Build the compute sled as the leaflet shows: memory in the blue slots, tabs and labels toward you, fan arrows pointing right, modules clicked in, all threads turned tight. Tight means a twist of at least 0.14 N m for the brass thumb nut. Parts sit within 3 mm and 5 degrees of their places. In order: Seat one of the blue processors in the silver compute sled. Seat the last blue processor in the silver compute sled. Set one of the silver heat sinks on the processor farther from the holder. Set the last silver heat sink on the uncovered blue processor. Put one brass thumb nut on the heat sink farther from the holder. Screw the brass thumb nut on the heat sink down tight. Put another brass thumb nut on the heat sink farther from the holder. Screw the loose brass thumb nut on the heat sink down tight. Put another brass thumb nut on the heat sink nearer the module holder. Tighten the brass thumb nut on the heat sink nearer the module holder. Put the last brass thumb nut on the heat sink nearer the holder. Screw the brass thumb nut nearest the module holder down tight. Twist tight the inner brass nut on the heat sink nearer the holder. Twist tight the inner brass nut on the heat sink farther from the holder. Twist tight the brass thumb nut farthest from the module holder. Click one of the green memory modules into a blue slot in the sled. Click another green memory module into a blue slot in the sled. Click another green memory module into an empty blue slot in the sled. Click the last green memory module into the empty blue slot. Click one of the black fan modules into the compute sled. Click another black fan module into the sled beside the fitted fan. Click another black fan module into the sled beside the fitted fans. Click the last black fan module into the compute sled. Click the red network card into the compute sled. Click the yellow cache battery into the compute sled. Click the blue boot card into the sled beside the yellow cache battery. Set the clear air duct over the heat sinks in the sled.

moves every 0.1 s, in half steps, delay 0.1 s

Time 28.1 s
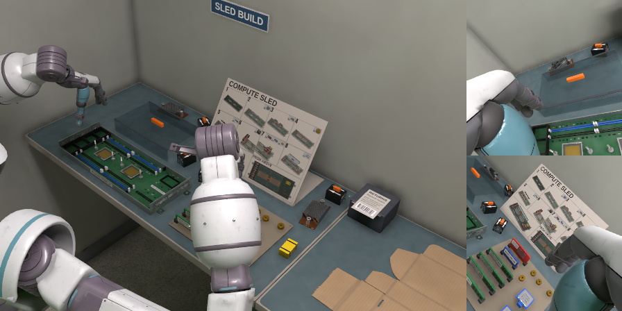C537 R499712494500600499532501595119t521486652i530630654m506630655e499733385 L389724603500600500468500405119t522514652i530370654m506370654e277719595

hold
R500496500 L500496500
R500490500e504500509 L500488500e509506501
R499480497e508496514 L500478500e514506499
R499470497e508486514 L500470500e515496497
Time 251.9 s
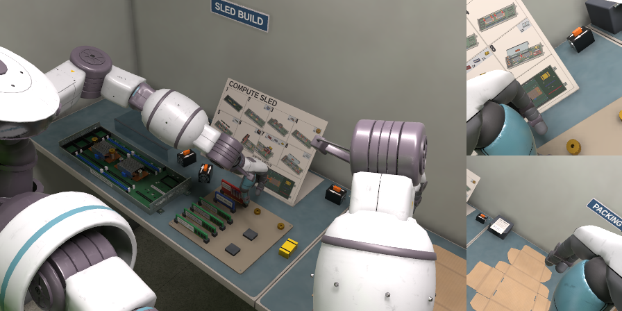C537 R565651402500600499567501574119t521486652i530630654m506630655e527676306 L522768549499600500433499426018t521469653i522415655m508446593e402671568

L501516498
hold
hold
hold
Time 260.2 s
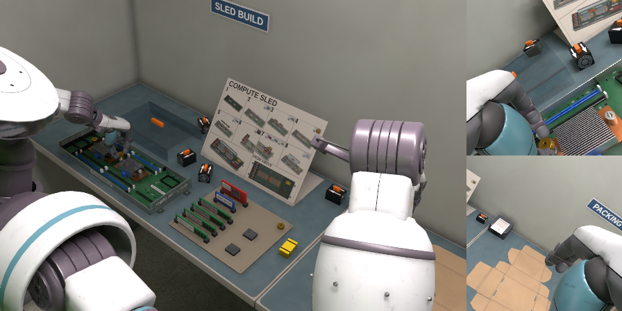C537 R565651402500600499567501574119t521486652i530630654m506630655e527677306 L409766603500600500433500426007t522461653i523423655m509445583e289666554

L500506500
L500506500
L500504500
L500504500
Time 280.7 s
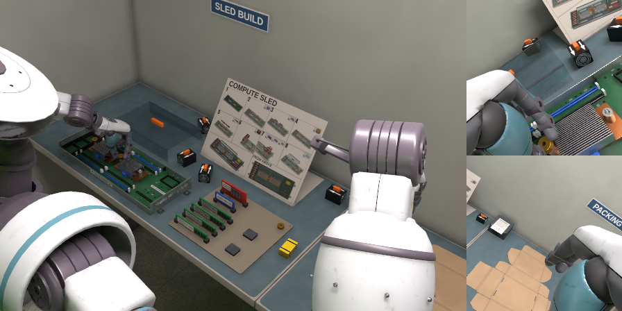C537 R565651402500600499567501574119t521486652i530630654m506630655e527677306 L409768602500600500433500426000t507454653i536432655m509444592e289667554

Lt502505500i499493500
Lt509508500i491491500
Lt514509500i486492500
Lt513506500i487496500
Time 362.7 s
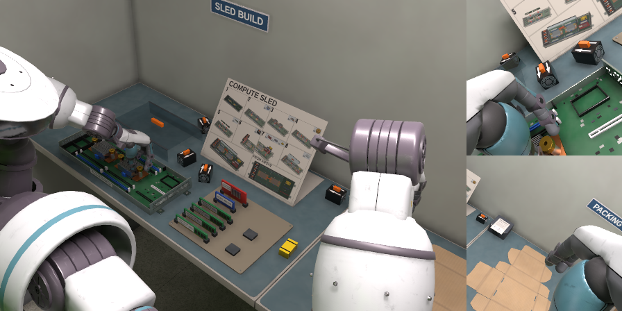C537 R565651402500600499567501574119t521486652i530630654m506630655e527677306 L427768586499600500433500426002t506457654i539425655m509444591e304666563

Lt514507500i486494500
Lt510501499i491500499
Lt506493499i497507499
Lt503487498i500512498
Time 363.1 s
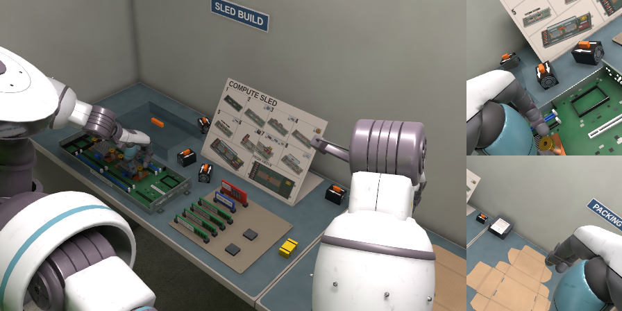C537 R565651402500600499567501574119t521486652i530630654m506630655e527677306 L427768586500600500433500426011t521463653i524420655m509444591e304666563

Lt499488498i501513498
Li502511498
Lt498489497i503511497
Lt497488497i504511497
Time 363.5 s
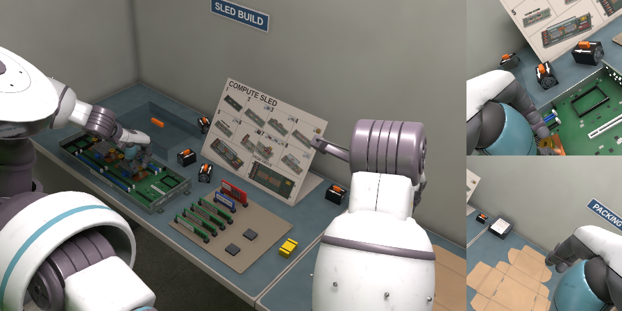C537 R565651402500600499567501574119t521486652i530630654m506630655e527677306 L427768586500600500433500426005t521460654i524424655m509444591e304666563

Lt497487497i505511496
Lt497486498i505512497
Lt497485498i504512497
Li503513497
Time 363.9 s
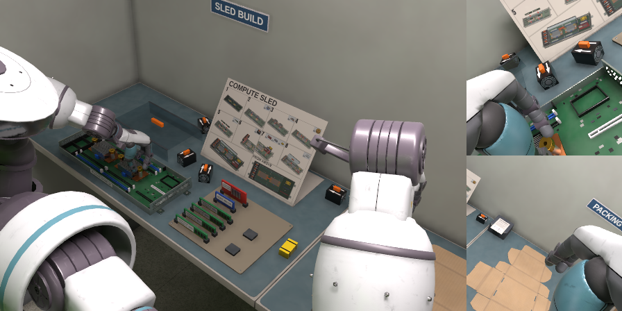C537 R565651402500600499567501574119t521486652i530630654m506630655e527677306 L427768586500600500433500426003t514458654i531426655m509444591e304666563

Lt500485498i501513497
Lt496496500i503502500
Lt496499500i504499500
Lt495501499i505497500
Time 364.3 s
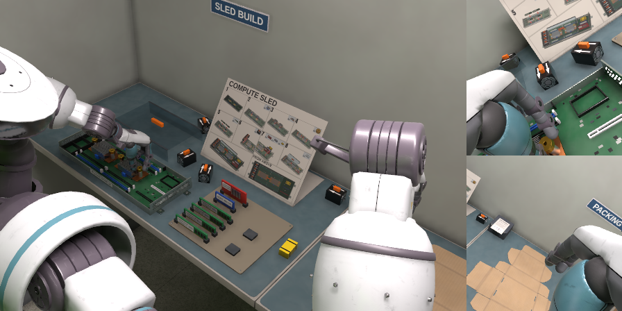C537 R565651402500600499567501574119t521486652i530630654m506630655e527677306 L427767586499600500433500426000t507455654i537430655m509444591e304666563

Lt498503499i502496500
Lt504507500i496493500
Lt511509500i489491500
Lt515508500i486493500
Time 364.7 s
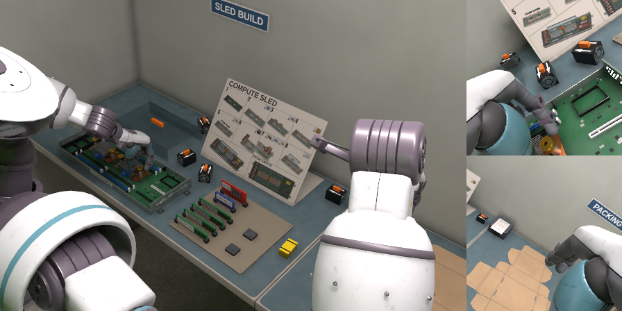C537 R565651402500600499567501574119t521486652i530630654m506630655e527677306 L427768586500600500433500426007t510460654i535422655m509444591e304666563

Lt512503500i489497500
Lt507496499i494504499
Lt504489498i499511498
Lt502487497i501514497
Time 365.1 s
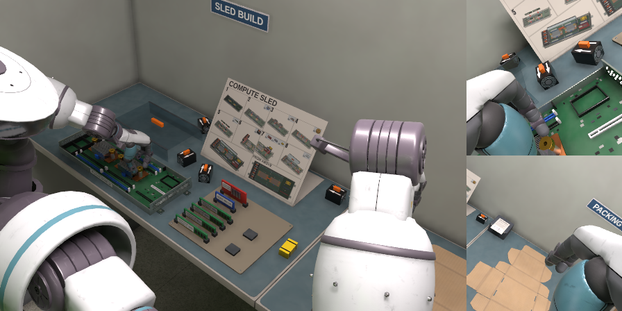C537 R565651402500600499567501574119t521486652i530630654m506630655e527677306 L427768586499600500433500426007t522461653i524422655m509444591e304666563

Lt499489498
Lt498489497i502511497
Lt497488497i504511497
Lt497487497i505512497
Lt496486498i505513497
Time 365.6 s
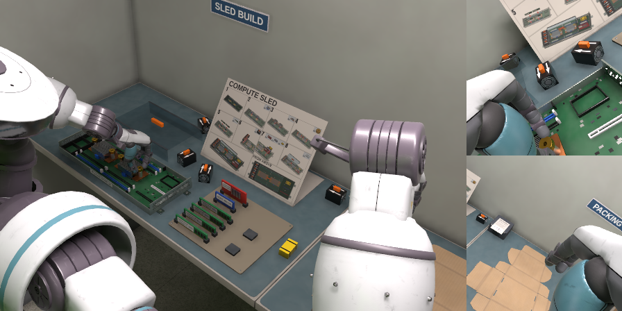C537 R565651402500600499567501574119t521486652i530630654m506630655e527677306 L427768586500600500433500426006t520460653i525423655m509444591e304666563

Lt497486498i504513497
Lt499485498i504513497
L499502502
Lt502486498i500512497
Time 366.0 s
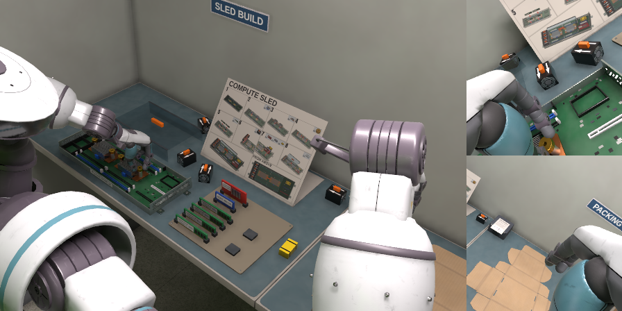C537 R565651402500600499567501574119t521486652i530630654m506630655e527677306 L427768586500600500433500426000t511456653i533428655m509444591e304666563

Lt497499500i503500500
Lt495502500i505497500
Lt496503500i504496500
Lt501506500i500494500
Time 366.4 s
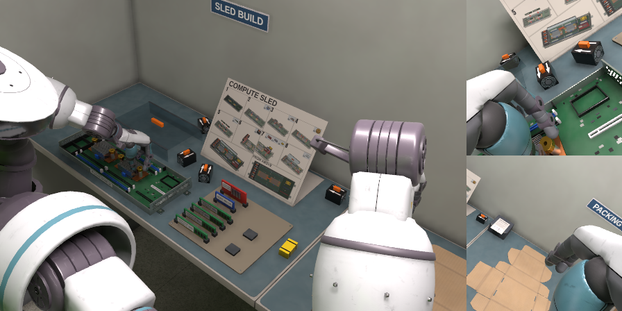C537 R565651402500600499567501574119t521486652i530630654m506630655e527677306 L427768586499600500433500426000t505455653i539428655m509444591e304666563

Lt508508500i492492500
Lt515509500i487492500
Lt514506500i486494500
Lt509500500i492501500
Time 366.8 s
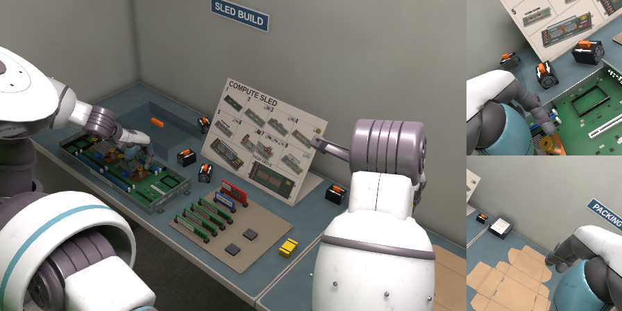C537 R565651402500600499567501574119t521486652i530630654m506630655e527677306 L427768586499600500433500426009t513462654i532420655m509444591e304666563

Lt504492499i497509499
Lt503487498i501514498
Lt499488497i502512497
hold
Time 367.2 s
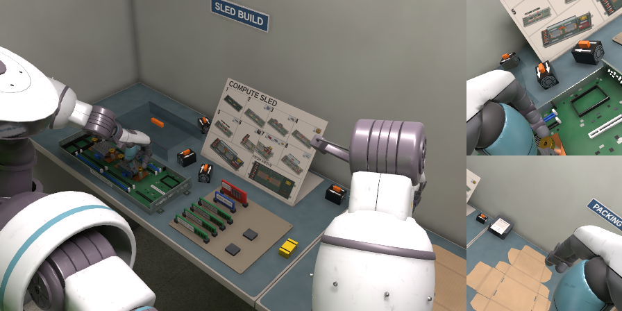C537 R565651402500600499567501574119t521486652i530630654m506630655e527677306 L427768586500600500433500426006t522460653i524424655m509444591e304666563

Lt498489497i503511497
Lt497488497i504511497
Lt496487498i505512497
Lt497486498i505512497
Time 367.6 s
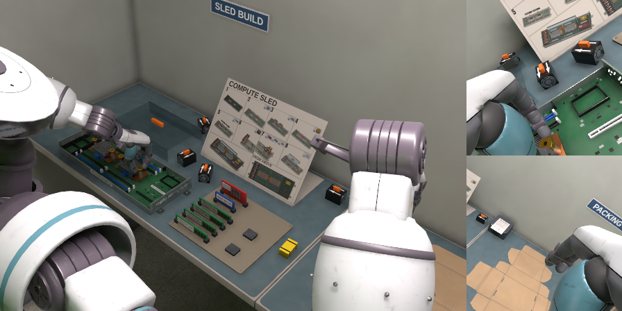C537 R565651402500600499567501574119t521486652i530630654m506630655e527677306 L427768586500600500433500426005t519459653i526424655m509444591e304666563

Lt498485498i504513497
Lt499485498i502513497
Lt500485498
Lt496497500i503502500
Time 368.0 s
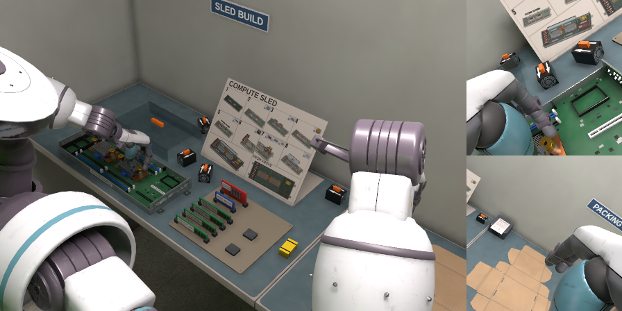C537 R565651402500600499567501574119t521486652i530630654m506630655e527677306 L427768586500600500433500426000t510456654i535429655m509444591e304666563

Lt495500500i504499500
Lt495501499i505497500
Lt499503499i501495500
Lt506507500i495492500
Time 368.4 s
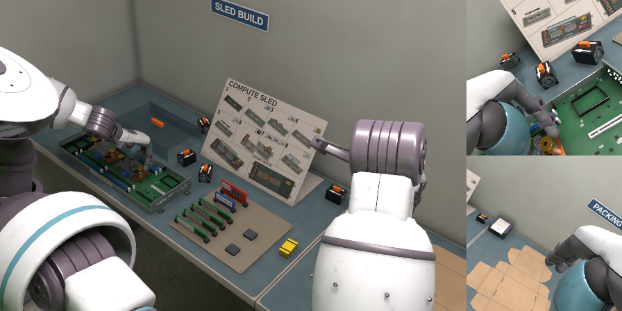C537 R565651402500600499567501574119t521486652i530630654m506630655e527677306 L427768586499600500433500426000t505455654i539428655m509444591e304666563

Lt513509500i488492500
Lt515508500i486494500
Lt511503500i490499500
Lt506495499i496506499
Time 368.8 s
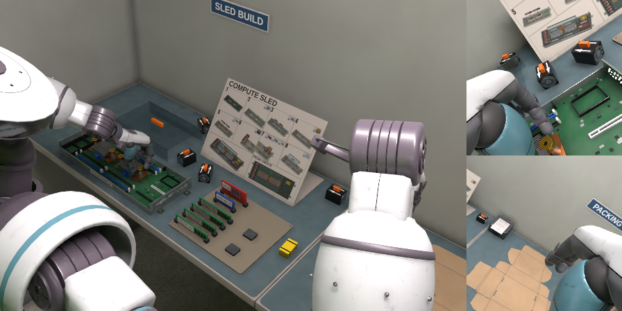C537 R565651402500600499567501574119t521486652i530630654m506630655e527677306 L427768586500600500433500426012t518464654i526419655m509444591e304666563

Lt503488498i500512498
Lt502487497i501513497
Lt499488497
Lt498488497i503511497
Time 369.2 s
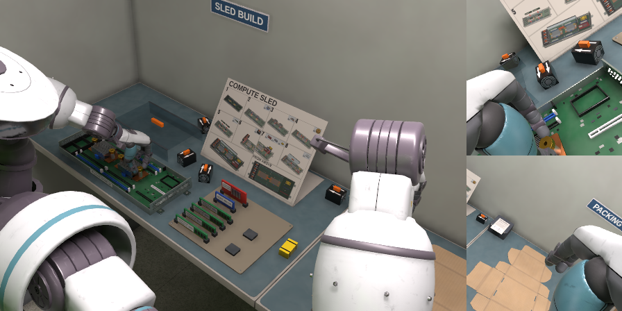C537 R565651402500600499567501574119t521486652i530630654m506630655e527677306 L427768586500600500433500426006t521460653i524423655m509444591e304666563

Lt497488498i504512497
Lt497487498i505512497
Lt497486498i505513497
Lt497485497i504513496
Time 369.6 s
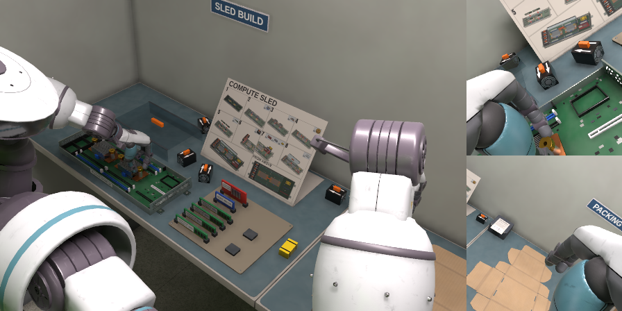C537 R565651402500600499567501574119t521486652i530630654m506630655e527677306 L427768586500600500433500426005t517459654i529424655m509444591e304666563

Lt499485498i503513497
Lt500486498i501513497
Lt502486498i500512497
Lt496499500i503500500
